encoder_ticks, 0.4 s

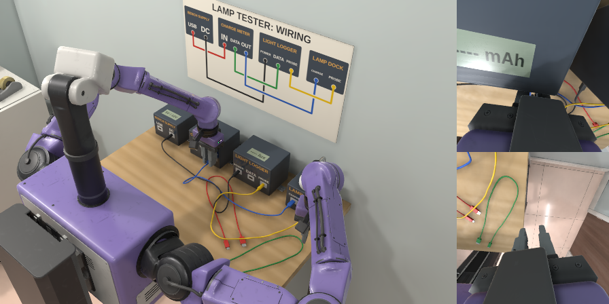R joints 153 82 38 121 -39 -118 58, 404 -360 157, 1 0 -100, 30 -96 0, 26. L joints 123 13 37 84 -28 -67 60, 558 118 48, 1 0 -100, 0 -100 0, 15. Torso joints 719. Base. Camera -326 -681 1104, 59 48 -65, 63 -78 0
3788,2985,2485,3424,1606,709,2708,26,3445,2199,2465,3003,1734,1288,2726,15,719,0,0,2048

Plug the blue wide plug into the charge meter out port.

3783,2977,2484,3418,1604,718,2701,26,3417,2185,2470,2943,1750,1265,2707,8,719,0,0,2048
